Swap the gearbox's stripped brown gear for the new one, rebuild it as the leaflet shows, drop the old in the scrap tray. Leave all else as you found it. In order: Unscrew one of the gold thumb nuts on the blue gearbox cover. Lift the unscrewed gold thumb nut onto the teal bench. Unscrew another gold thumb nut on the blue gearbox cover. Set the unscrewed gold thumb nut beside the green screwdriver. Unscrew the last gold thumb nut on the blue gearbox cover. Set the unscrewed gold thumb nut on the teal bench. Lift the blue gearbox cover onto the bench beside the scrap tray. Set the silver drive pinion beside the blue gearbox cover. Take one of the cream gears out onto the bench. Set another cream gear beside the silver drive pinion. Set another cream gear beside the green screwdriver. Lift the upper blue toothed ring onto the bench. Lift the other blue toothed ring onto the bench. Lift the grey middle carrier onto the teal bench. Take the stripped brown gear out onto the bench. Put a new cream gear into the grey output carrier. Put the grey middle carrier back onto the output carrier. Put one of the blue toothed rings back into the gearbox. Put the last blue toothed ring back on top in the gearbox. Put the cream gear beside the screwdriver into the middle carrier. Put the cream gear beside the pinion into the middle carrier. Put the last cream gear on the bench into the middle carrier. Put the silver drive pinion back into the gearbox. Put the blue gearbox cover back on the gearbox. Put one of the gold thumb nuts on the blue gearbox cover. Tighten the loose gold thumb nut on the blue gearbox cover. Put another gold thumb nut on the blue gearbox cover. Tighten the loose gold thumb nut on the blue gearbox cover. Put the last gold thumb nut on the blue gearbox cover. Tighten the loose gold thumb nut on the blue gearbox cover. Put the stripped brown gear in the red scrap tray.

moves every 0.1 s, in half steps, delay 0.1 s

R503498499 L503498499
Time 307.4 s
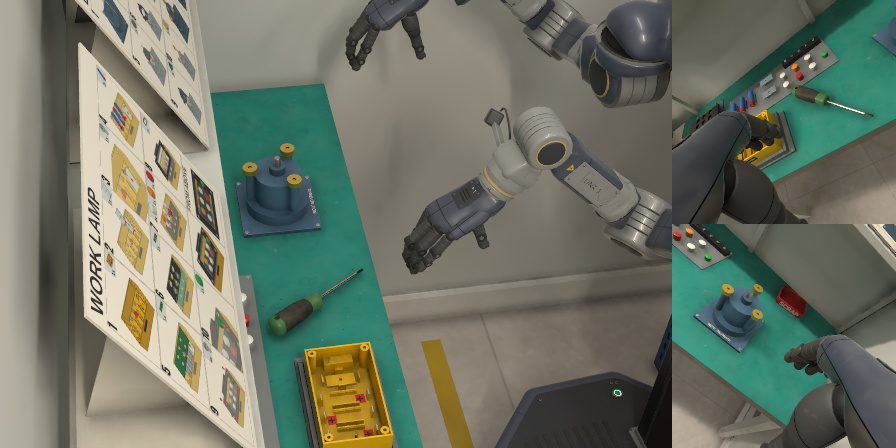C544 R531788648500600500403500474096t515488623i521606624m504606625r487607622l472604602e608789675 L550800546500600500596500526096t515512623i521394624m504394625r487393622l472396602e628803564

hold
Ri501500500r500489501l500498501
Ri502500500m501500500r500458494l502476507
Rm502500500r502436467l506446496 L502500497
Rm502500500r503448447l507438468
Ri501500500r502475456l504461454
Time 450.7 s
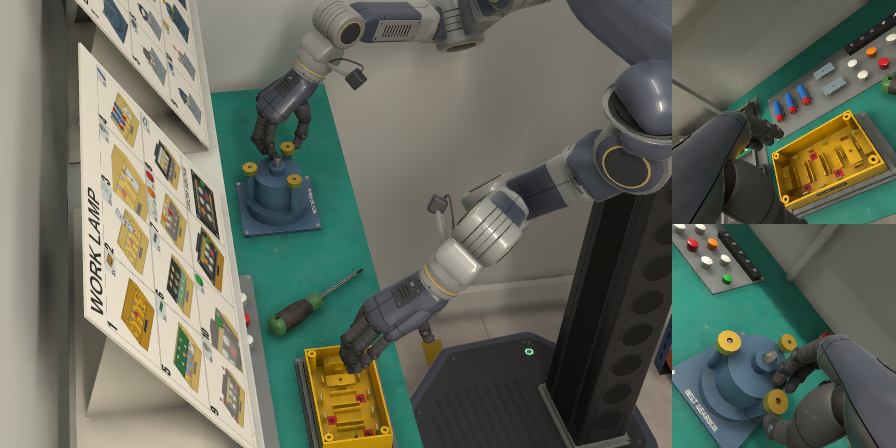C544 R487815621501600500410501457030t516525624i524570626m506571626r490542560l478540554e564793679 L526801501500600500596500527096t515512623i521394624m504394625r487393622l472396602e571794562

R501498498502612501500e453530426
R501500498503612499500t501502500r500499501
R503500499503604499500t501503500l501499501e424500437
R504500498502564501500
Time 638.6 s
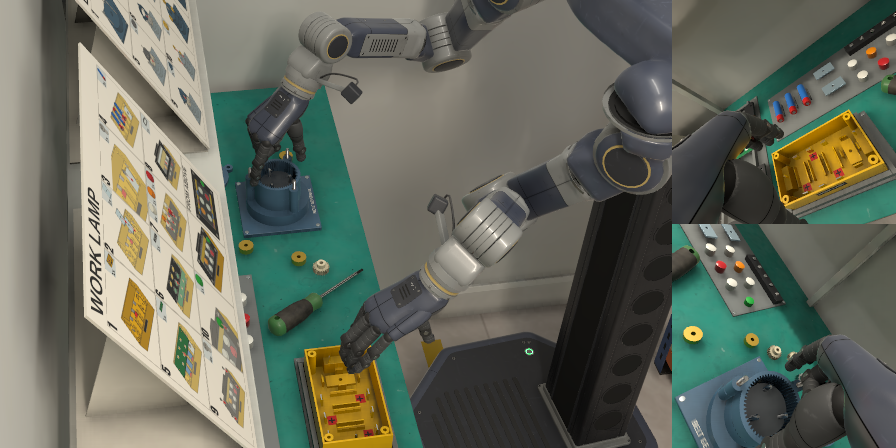C544 R484816609500600500423500436060t515495625i515597626m506544564r490542557l478541551e557796672 L526801501500600500596500527096t515512623i521394624m504394625r487393622l472396602e571794562

R503498499m500499507r500499504l500499503
Ri500501500m500500505r500500503l500501504
Rt500503500i500496500m500501504r500500505l501499505
R501490498t500512500i500487500
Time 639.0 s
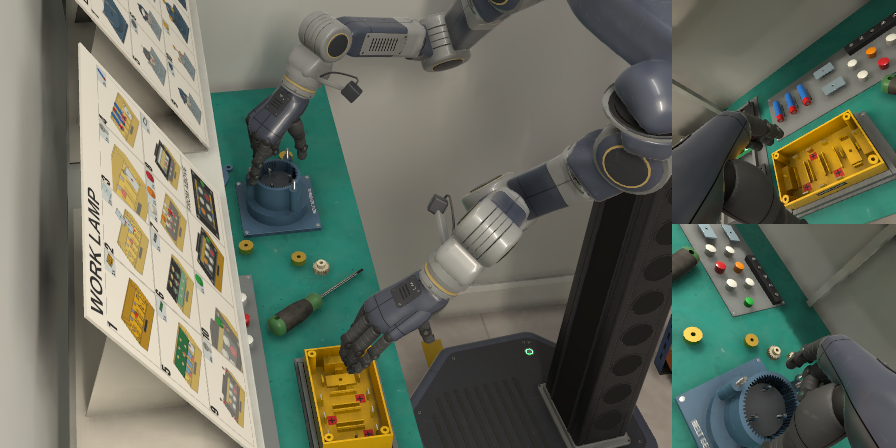C544 R484816609500600500423500436062t515494624i515600625m506543573r490540562l478540556e557796672 L526801501500600500596500527096t515512623i521394624m504394625r487393622l472396602e571794562

R502480497502498501500t500512500i500489500
R504464493502494501500t500510500i500490500
R510454485500490500500t500510500i500489500
R522464464500482500500t500511500i500489500
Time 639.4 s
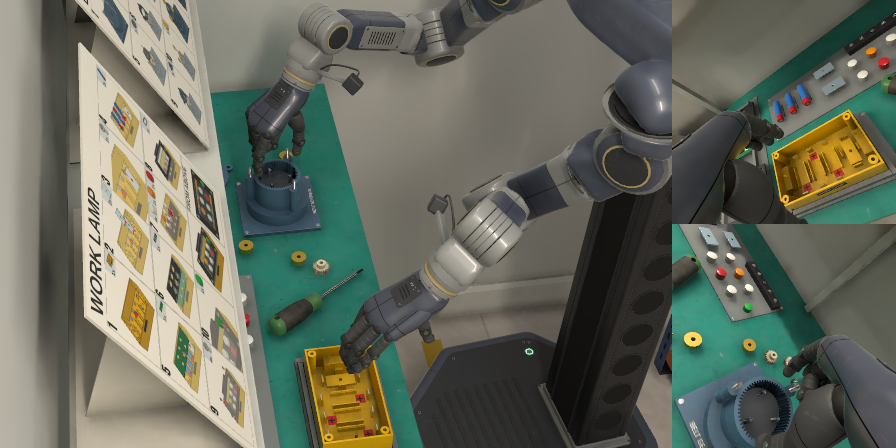C544 R484811608500600501425500433043t515507625i515586626m506544574r490540566l479539560e554794673 L526801501500600500596500527096t515512623i521394624m504394625r487393622l472396602e571794562

R530486443500476500500t500510500i500489500
R534510434500474500500t500509500i500488500e482500488
R536530431500474500500t500509500i500494500e491506484
R536540431499476502500t500509500i500493500e496512478
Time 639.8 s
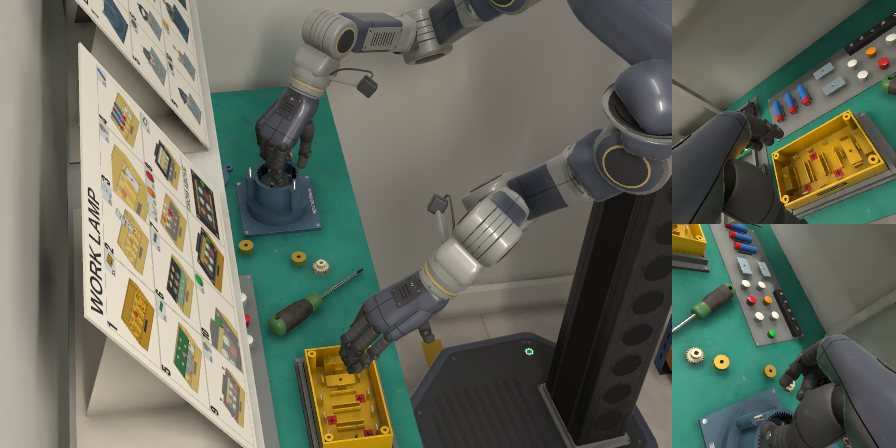C544 R491810596500600501438501421023t515519625i515571626m506544574r490540566l479539560e548792672 L526801501500600500596500527096t515512623i521394624m504394625r487393622l472396602e571794562

R537542433497476501500t500502499i500495499
R536542435498476499500t501507498i501487497m500500498r500500498l500500498
R535540437500478500500t500502499i500497499m500500501r500500499l500500499
R529534445500480500500t501508499i501494499m500500499r500500499
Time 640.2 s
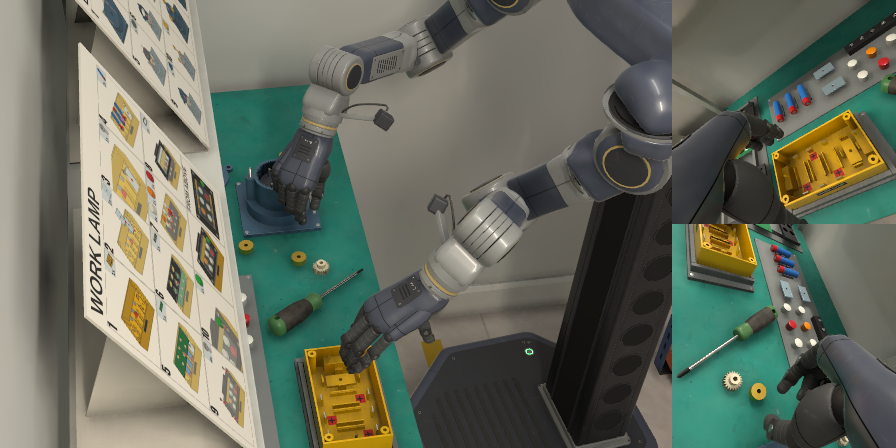C544 R498819581500600500454500411011t516527624i516562624m506544573r490540565l479539559e547795667 L526801501500600500596500527096t515512623i521394624m504394625r487393622l472396602e571794562

R524528456499484502500t499499501i499506501m500500501r500500501l500500501
R518520469499490502500t500502500i500499500
R514512478500492500500t499497501i499505501m500500501
hold
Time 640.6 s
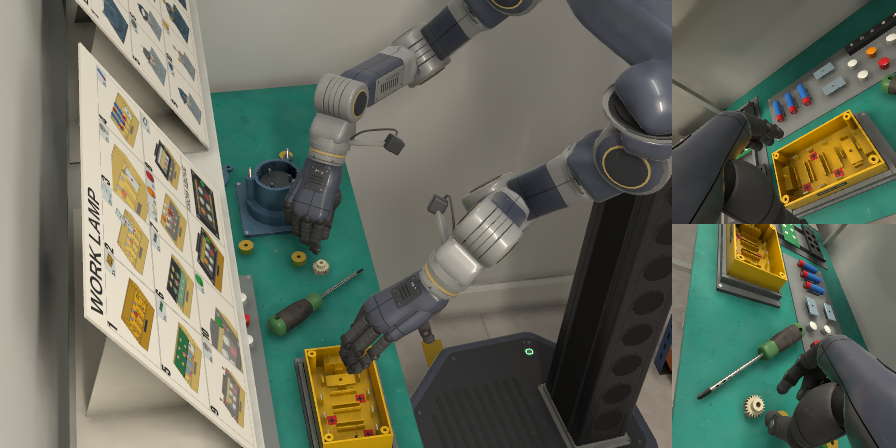C544 R503825573500600500463500407009t515529624i516563625m506544574r490540566l479539559e546796662 L526801500500600500596500527096t515512623i521394624m504394625r487393622l472396602e571794562

R502500497
hold
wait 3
R502512501
R502526501
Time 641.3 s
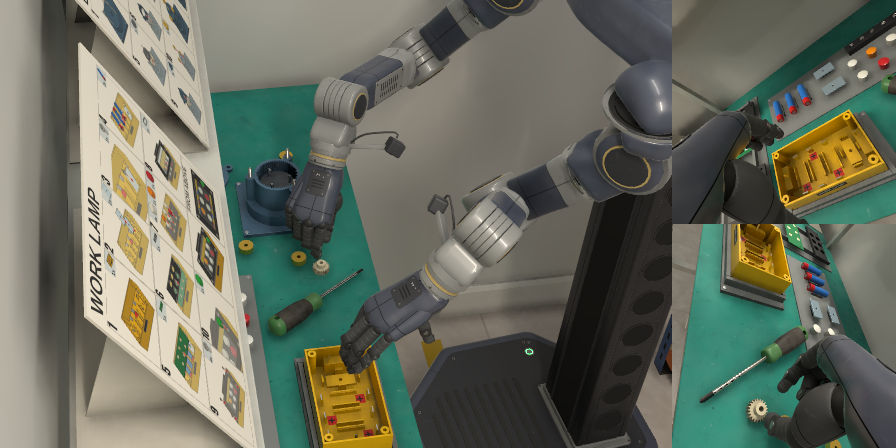C544 R503825572500600500464500407013t515527624i515566625m506544574r490540566l479539559e545796662 L526801500500600500596500527096t515512623i521394624m504394625r487393622l472396602e571794562

R503532499
R503532499e511506502
R502530501e511504502
R502528501e510506499
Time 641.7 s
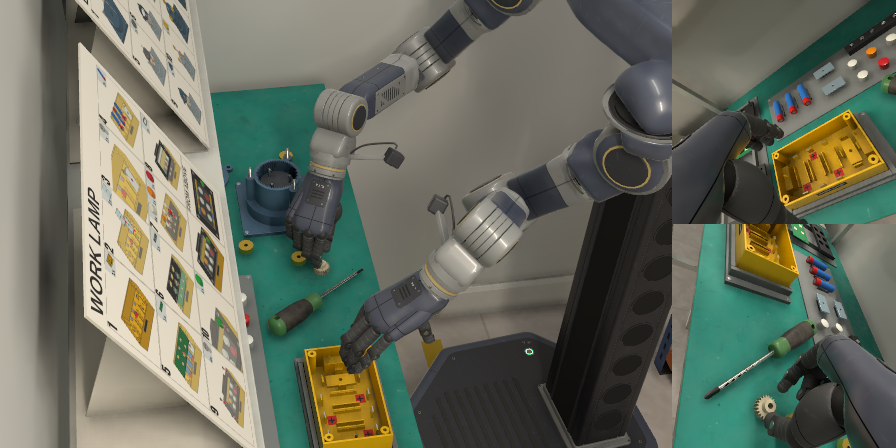C544 R503831572500600500464500407013t515527624i515566625m506544574r490540566l479539559e548798662 L526801500500600500596500527096t515512623i521394624m504394625r487393622l472396602e571795562

R503516499e506504499
hold
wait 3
R500500500
hold
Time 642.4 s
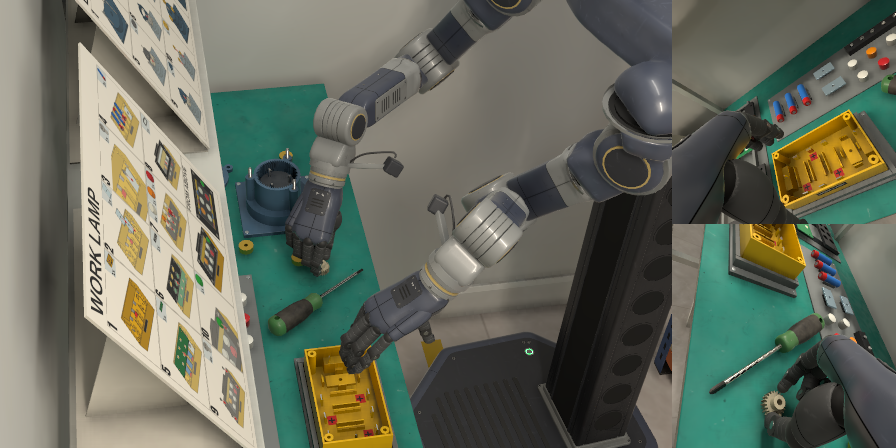C544 R503836572500600500464500407013t515527624i515566625m506544574r490540566l479539559e550799662 L526801500500600500596500527096t515512623i521394624m504394625r487393622l472396602e571795562

R502498501
R502498501
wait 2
Rt500506500i500496500
hold
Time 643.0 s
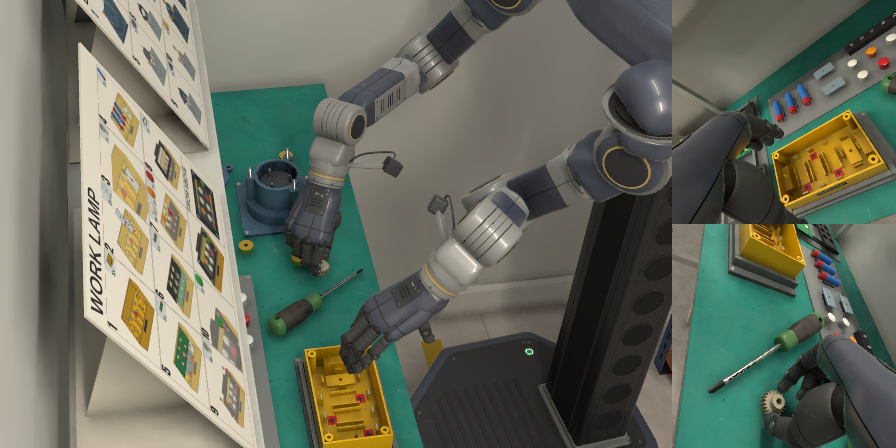C544 R503836572500600500464500407013t515527624i515566625m506544574r490540566l479539559e550799662 L526801500500600500596500527096t515512623i521394624m504394625r487393622l472396602e571795562

Ri500496500
Rt500501500i500499500
Rt501505499i501495499m500500499r500500499l500500499
Rt501507498i501493498m500500497r500500497l501500497
R503496499
R503490499t500507498i500494498m500500497r500500497
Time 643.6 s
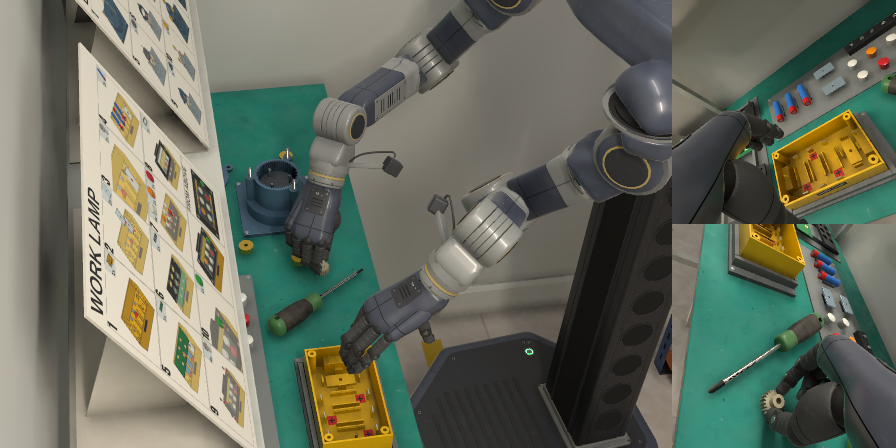C544 R503835572500600500464500407005t515533624i516561625m506544573r490540565l479539558e550799662 L526801500500600500596500527096t515512623i521394624m504394625r487393622l472396602e571795562

R501482503m500500497r500500497l500500498
R500476507500498500500i501495499m500500497l500500498
R497470515500494500500m500500497r500500497l500500498
R493464524500490500500m500500497l500501498
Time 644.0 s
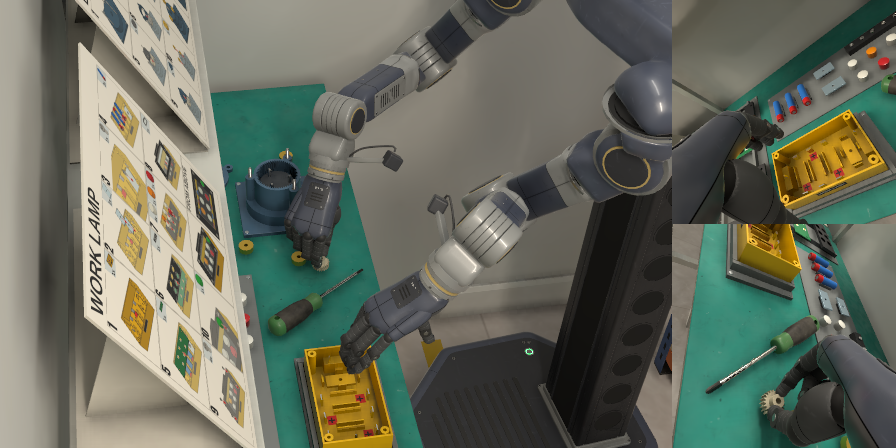C544 R503832573500600500465500406002t515535624i516559625m507544569r490540561l479539555e548798662 L526801500500600500596500527096t515512623i521394624m504394625r487393622l472396602e571795562

R489462531500488500500
R488462533500488500500t501506499m500500497r500501498l500501498
R490462534500486500500
R490462537500486500500
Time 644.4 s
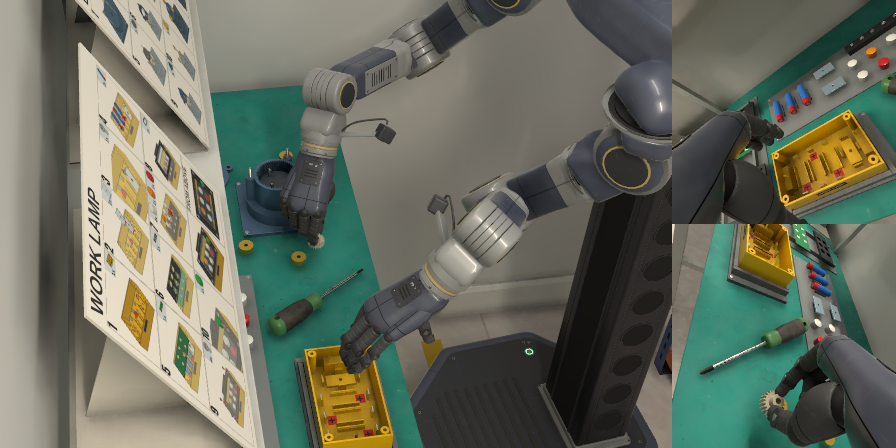C544 R500824579500600500473500404002t515535624i516559625m507544566r490540559l479540553e545794667 L526801501500600500596500527096t515512623i521394624m504394625r487393622l472396602e571795562

R487456544500484500500i501494498m500501499r499501499l500501500
R480446556500480500500e480460534
R476438565500478500500
R476434568501476498500
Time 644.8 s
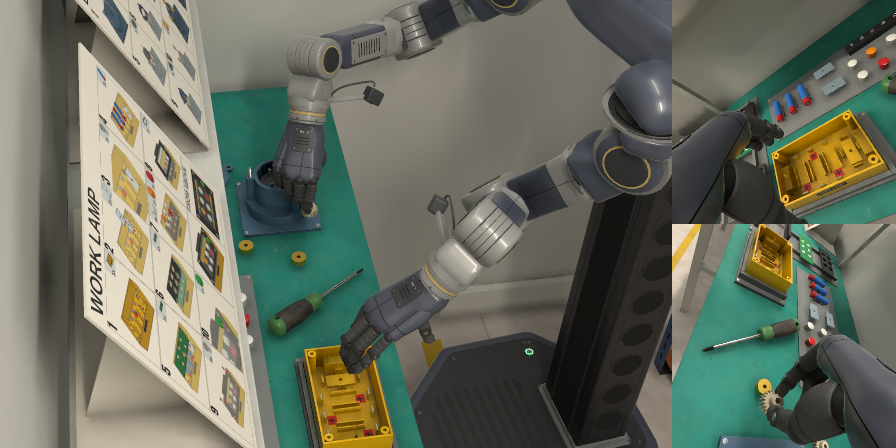C544 R497815589499600500485500401002t515535624i516559625m507545564r490541557l478541552e542788673 L526801500500600500596500527096t515512623i521394624m504394625r487393622l472396602e571794562

R477442571501474498500
R475458574500470500500
R478494562500472500500
R488538536501480498500
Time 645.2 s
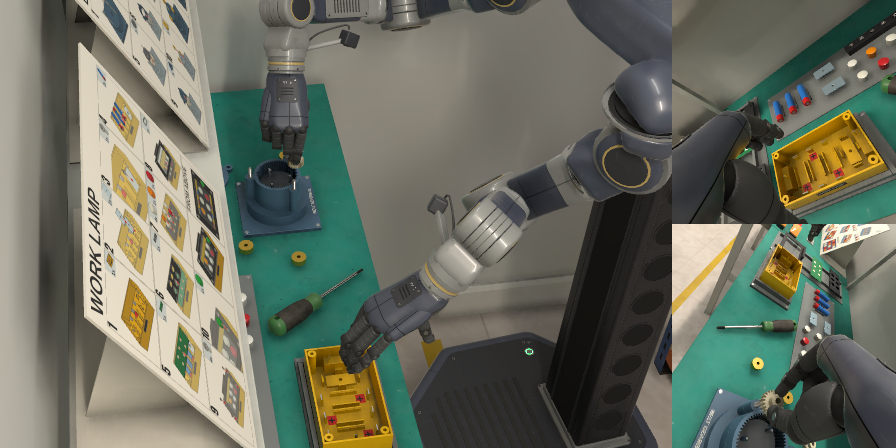C544 R491803605499600500505500400002t515535624i516559625m507545564r490542557l478541552e538779679 L526801501500600500596500527096t515512623i521394624m504394625r487393622l472396602e571794562

R497556515501488498500e509512497
R502546504e508512498
R503526499e504508498
R502512497
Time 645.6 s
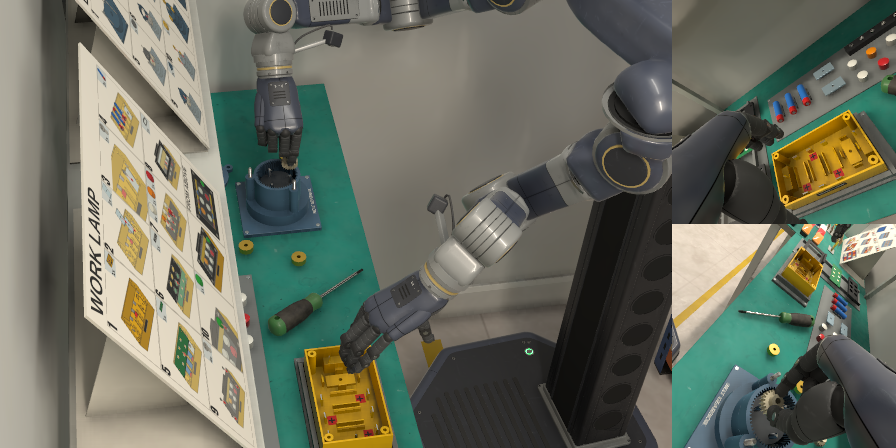C544 R489812610500600500516500401002t515535624i516559625m507545564r490542557l478541552e540781679 L526801501500600500596500527096t515512623i521394624m504394625r487393622l472396602e571795562

R501502498
hold
R503498499
R503502499500498500500
R502508501
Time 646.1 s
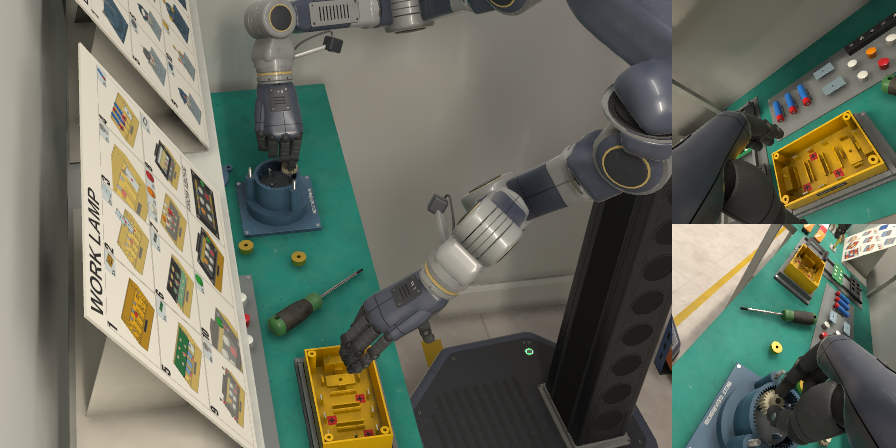C544 R489813610500600500516500401002t515535624i516559625m507545564r490542557l478541552e540781679 L526801501500600500596500527096t515512623i521394624m504394625r487393622l472396602e571795562

R500514500
R500516500
R503520499t501507498r500501500
R504524498
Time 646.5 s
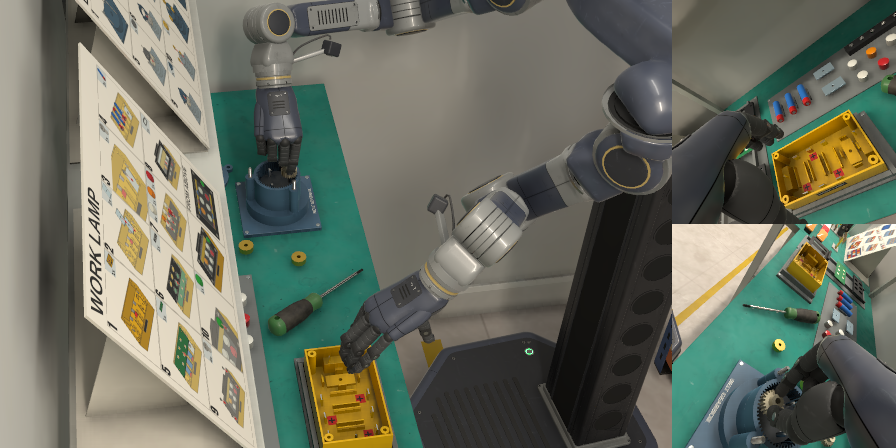C544 R489816610500600500517500401002t515535624i516559625m507545564r490542557l478541552e541782678 L526801501500600500596500527096t515512623i521394624m504394625r487393622l472396602e571795562

R504520498
hold
hold
R503498499
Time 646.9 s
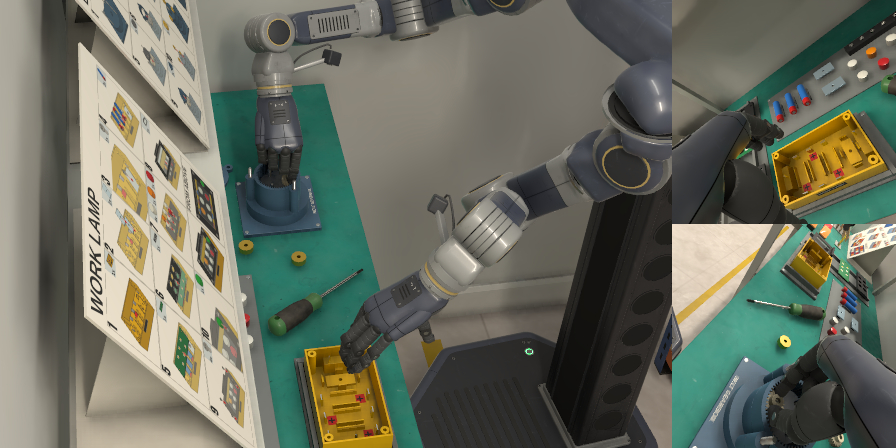C544 R489820610500600500517500401002t516535624i516559625m507545564r490542558l478541552e542784678 L526801501500600500596500527096t515512623i521394624m504394625r487393622l472396602e571795562

hold
Rt500503499i500497499
R503498499500502500500t500499500i500499500
R501498498t500498500i500501500
R498496499t500497500i500503500
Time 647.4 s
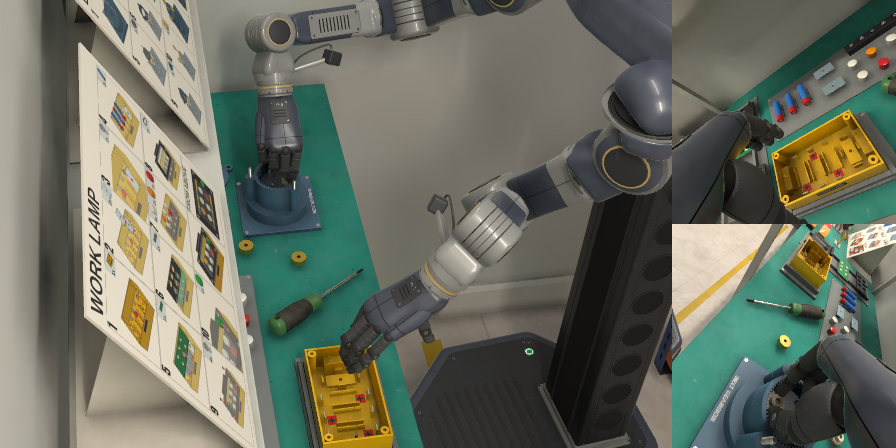C544 R489820610500600500516500401003t515534624i516559625m507545564r490542558l478541552e543784678 L526801501500600500596500527096t515512623i521394624m504394625r487393622l472396602e571795562

R498488499500498500500t500497500i500504500
R500476500
R501472498t500497500m500500502r500498503l501498502
R502478497i499501500m500497505r500498504l500499504
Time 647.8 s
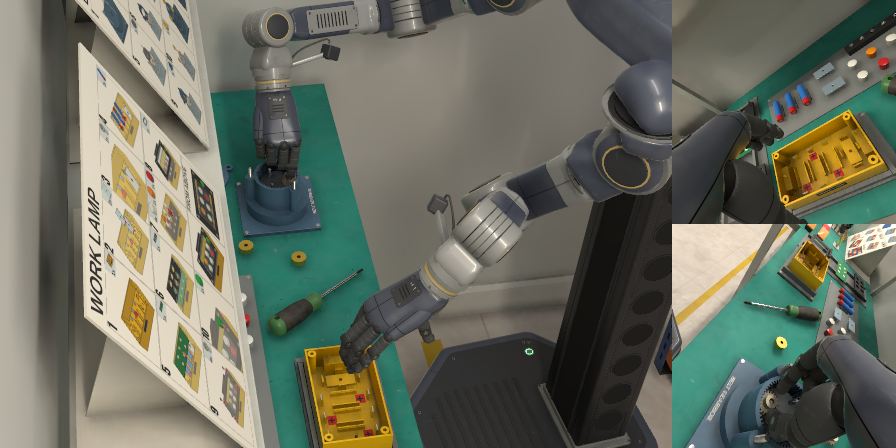C544 R488817610500600500516500401009t515530624i516563625m507545564r490542558l478541553e541783678 L526801501500600500596500527096t515512623i521394624m504394625r487393622l472396602e571795562

R498482496499506502500i499501500m500499504r501497504
R487480494500518500500r500498503l500500503
R476482489500526500500m500500502r500500502e492490502
R468484486502532501500m500500502r500500502l500500502
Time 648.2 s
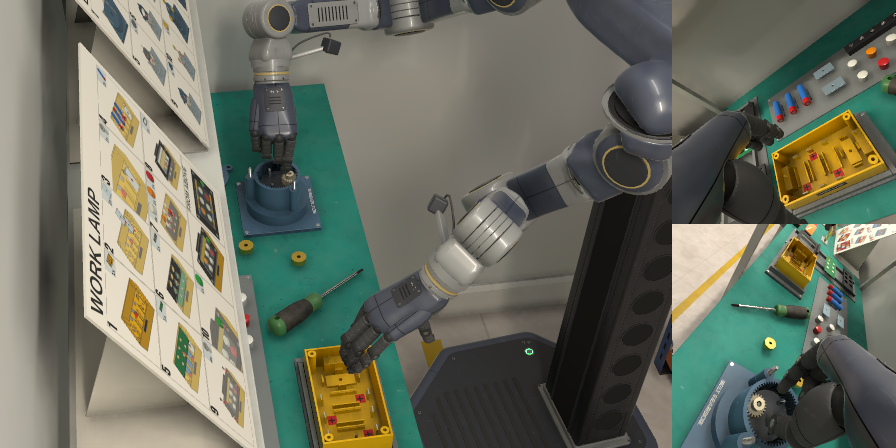C544 R487813609500600500510500401010t515529624i515565625m507543568r490539562l478540556e540782678 L526801501500600500596500527096t515512623i521394624m504394625r487393622l472396602e571795562

R464488486502536501500
R463488483499536502500m500500502r500500502
R462490482499536502500m499500502r500501502l501499502
R462492482500536500500m499500502
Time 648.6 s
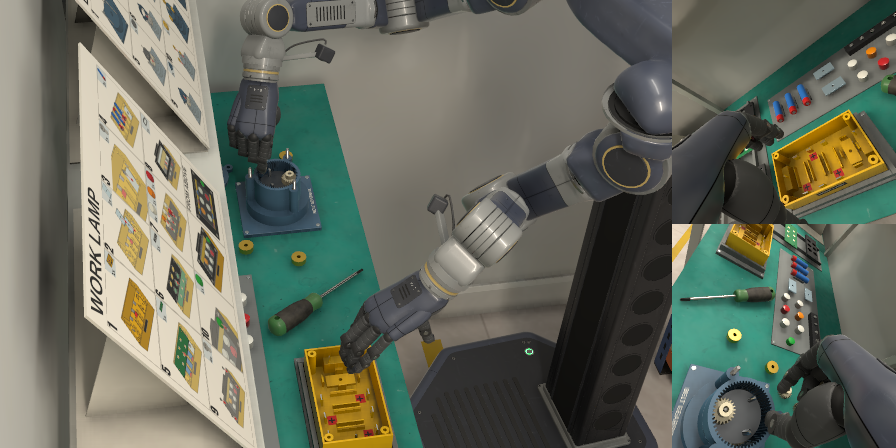C544 R478810606500600500481500402010t515529624i515565625m507543571r490539565l478540558e538781677 L526801501500600500596500527096t515512623i521394624m504394625r487393622l472396602e571794562

R461492483500538500500m500500502l501499501
R461492483501538503500m500500502
R462492485501536503500e482490491
R462492485500536500500m500501502
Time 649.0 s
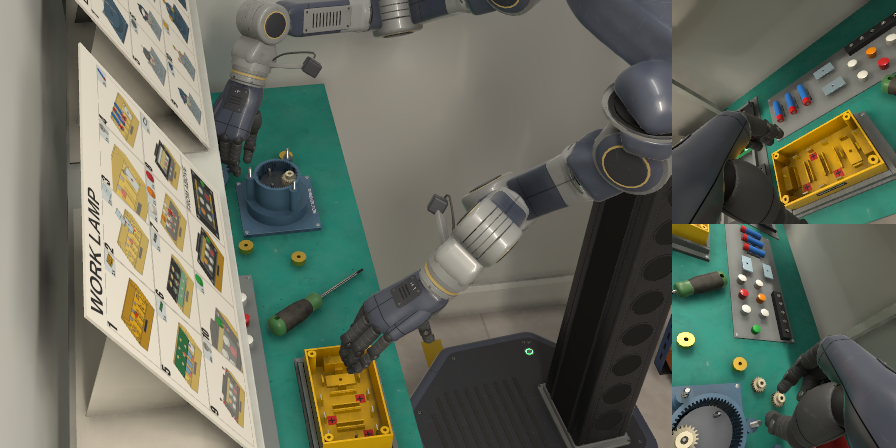C544 R469809602500600500455500411010t515529624i515565625m506543573r490540566l479539560e535780674 L526801501500600500596500527096t515512623i521394624m504394625r487393622l472396602e571794562

R463494483500536500500m500501501
R463498483501536503500
R465502484501536503500
R467508485500536500500
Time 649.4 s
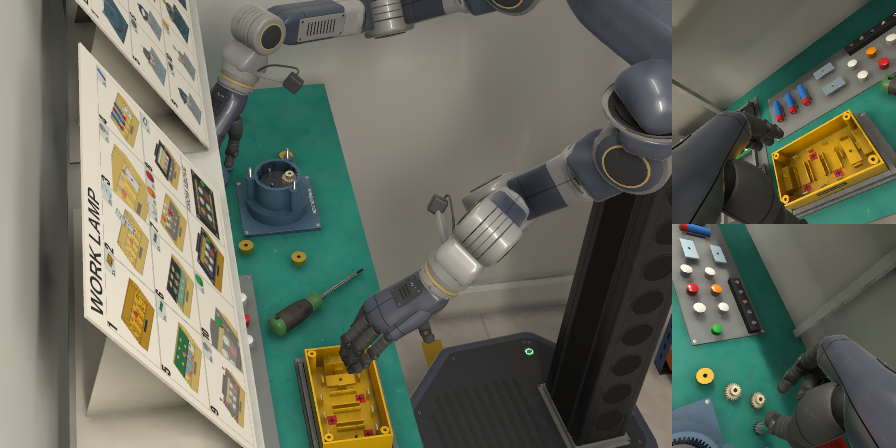C544 R460809599500600500432500426010t515529624i515565625m506544574r490540566l479539560e531779671 L526801501500600500596500527096t515512623i521394624m504394625r487393622l472396602e571794562

R470518487500536500500
R472530488501536503500
R479542488501534503500e496512478
R488556492500532500500
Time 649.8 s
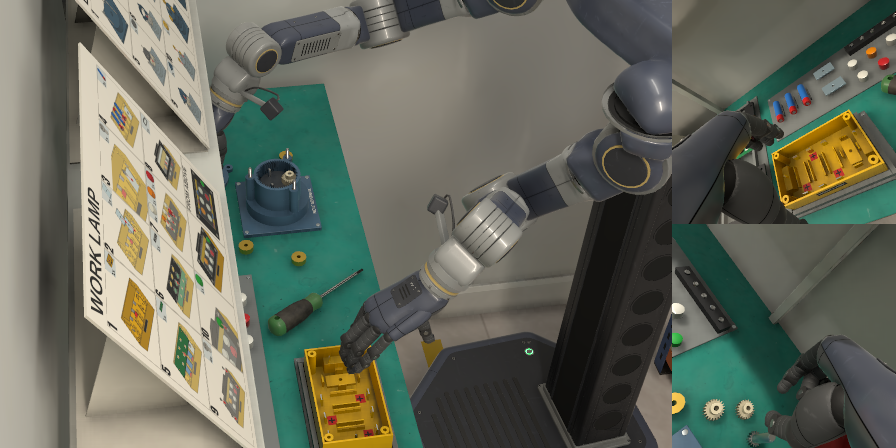C544 R453814596500600500415500447010t515529624i515565625m506544574r490540566l479539560e528780666 L526801501500600500596500527096t515512623i521394624m504394625r487393622l472396602e571794562

R495554497500526500500
R501544498500516500500
R501524498502508501500
R503510499
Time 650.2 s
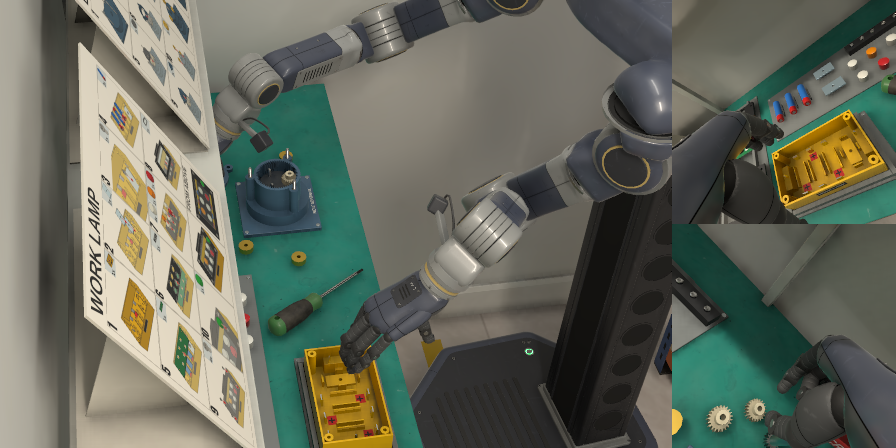C544 R451824595501600500408501461010t515529624i515565625m506544574r490540566l479539560e529784662 L526801501500600500596500527096t515512623i521394624m504394625r487393622l472396602e571794562

R503500499
R502498501499500502500
hold
R503498499
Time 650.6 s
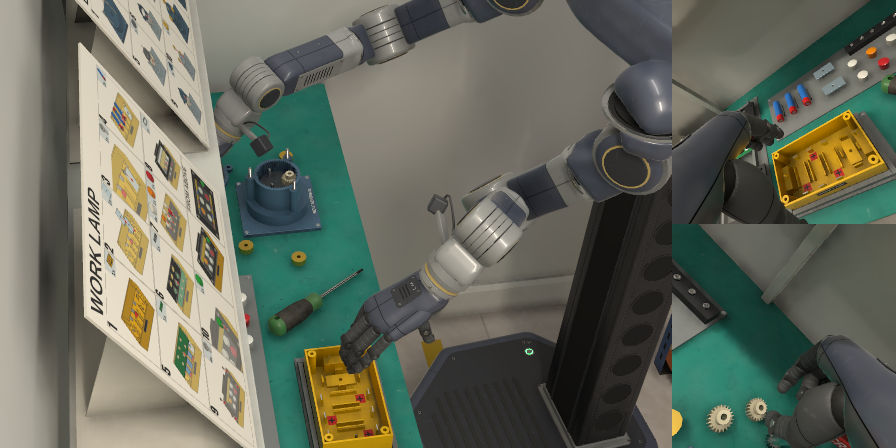C544 R451825595500600500407500463010t515529624i515565625m506544574r490540566l479539560e530785662 L526801501500600500596500527096t515512623i521394624m504394625r487393622l472396602e571794562

R501506498t500499500i500501500
R501520498
R501528498
R503530499t500499500
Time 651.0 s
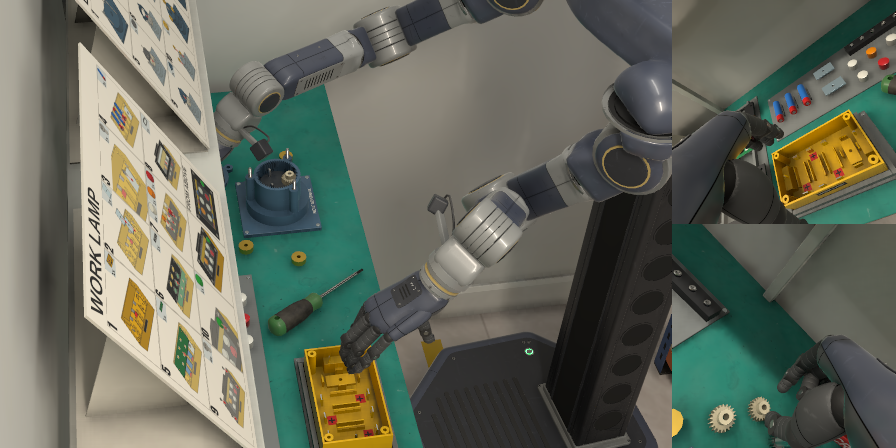C544 R451828595500600500407500463012t515528624i515566625m506544574r490540566l479539560e530786661 L526801501500600500596500527096t515512623i521394624m504394625r487393622l472396602e571794562

R503530499
R503530499
R501522498e498500499
Re497496501
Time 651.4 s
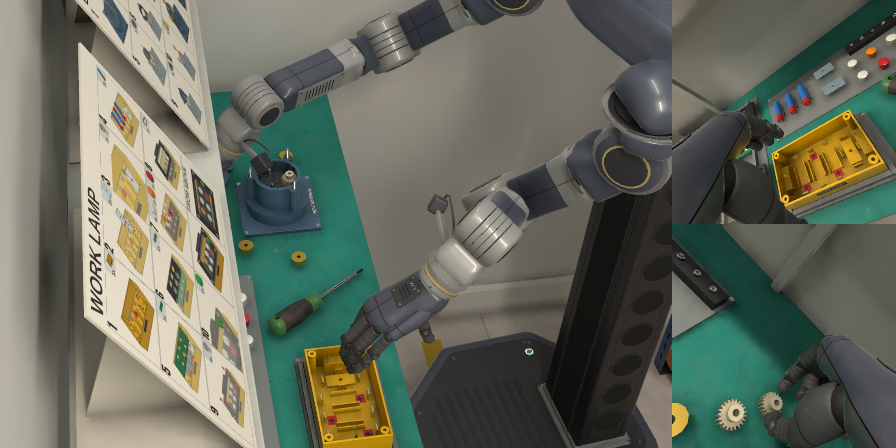C544 R451835595500600500407500463012t515527624i515566625m506544574r490540566l479539560e532788660 L526801501500600500596500527096t515512623i521394624m504394625r487393622l472396602e571794562

R502500501
hold
hold
Rt500505500i500496500
hold
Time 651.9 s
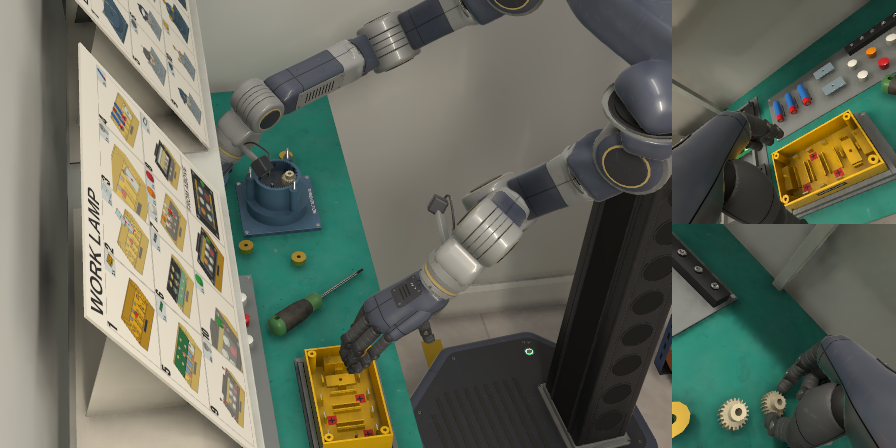C544 R451836595500600500407500463012t515527624i515566625m506544574r490540566l479539560e532788660 L526801501500600500596500527096t515512623i521394624m504394625r487393622l472396602e571794562

Rt500505500i500496500
Rt500501500i500499500
Rt501505498i501495498m500500499r500500499l500500499
Rt501507498i501493498m500500497r500500497l500500497
R502494501t501508498i501493498l501500497
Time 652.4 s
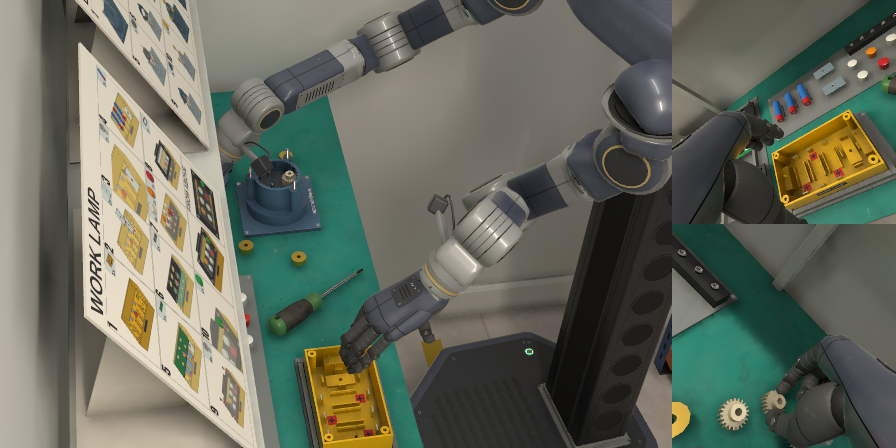C544 R451836595500600500407500463006t515531624i516562625m506544574r490540565l479539559e532788660 L526801501500600500596500527096t515512623i521394624m504394625r487393622l472396602e571794562

R503488499m500500497r500500497
R501482498m500500497r500500497l501501497
R503474499500498500500t500504499m500500497
R506460502500496500500i500495499m500500497r500500497
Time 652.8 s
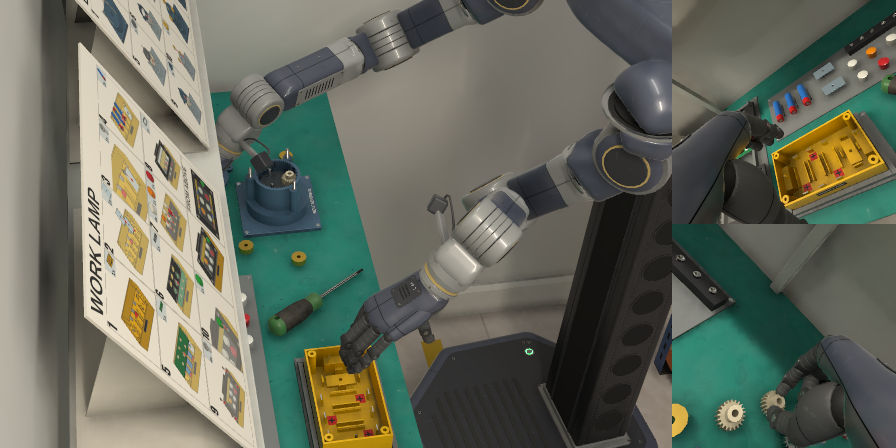C544 R451833595500600500407500463003t516534624i516560624m507544570r490540561l479540556e532787660 L526801501500600500596500527096t515512623i521394624m504394625r487393622l472396602e571794562

R512442508500494500500m500500497r500501498l500500498
R524428514500492500500
R541424525500488500500t500506499m500500497r499501498l500501498e508484539
R557430533500484500500e520488547
